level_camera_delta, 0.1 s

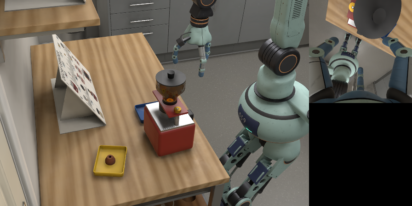R 155 655 1080, -1 100 0, -28 -1 96, 116, tips 0 -66 147, 57 33 147, -57 33 147. Base. Camera 1002, 1 61 79, 100 -2 0

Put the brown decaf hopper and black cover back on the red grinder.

R538495515500500499501t500500500i500500500m500500500
